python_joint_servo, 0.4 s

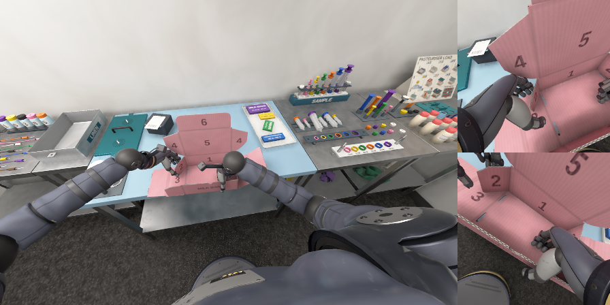R joints 21 25 -40 113 20 -93 58, 450 -103 886, -25 18 -95, 95 -14 -27, 56, tips 15 10 124, 21 80 125, 4 81 124, -13 78 121, -27 80 109. L joints 59 37 -76 92 60 -47 52, 566 62 930, -19 -39 -90, -97 23 11, 64, tips 15 -8 124, 20 -87 125, 4 -86 125, -12 -87 122, -28 -88 109. Torso joints 785. Base. Head -19 50. Camera 122 -24 1493, 61 -21 -76, -33 -94 0
right.servo_j([0.360, 0.437, -0.699, 1.972, 0.356, -1.615, 1.006])
right.gripper.move(0.056)
right.move_thumb(0.015, 0.010, 0.124)
right.move_index(0.021, 0.080, 0.125)
right.move_middle(0.004, 0.081, 0.124)
right.move_ring(-0.013, 0.078, 0.121)
right.move_little(-0.027, 0.080, 0.109)
left.servo_j([1.021, 0.651, -1.329, 1.609, 1.039, -0.822, 0.906])
left.gripper.move(0.064)
left.move_thumb(0.015, -0.008, 0.124)
left.move_index(0.020, -0.087, 0.125)
left.move_middle(0.004, -0.086, 0.125)
left.move_ring(-0.012, -0.087, 0.122)
left.move_little(-0.028, -0.088, 0.109)
torso.move(0.785)
base.move(0.000, 0.000, 0.000)
head.move(-0.335, 0.866)

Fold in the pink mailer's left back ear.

right.servo_j([0.353, 0.436, -0.699, 1.960, 0.366, -1.606, 1.003])
right.gripper.move(0.058)
right.move_thumb(0.015, 0.010, 0.125)
right.move_index(0.021, 0.083, 0.125)
right.move_middle(0.004, 0.083, 0.125)
left.servo_j([1.068, 0.464, -1.387, 1.578, 0.824, -0.990, 1.071])
left.gripper.move(0.062)
left.move_index(0.022, -0.083, 0.125)
left.move_ring(-0.012, -0.086, 0.122)
torso.move(0.784)
head.move(-0.333, 0.866)
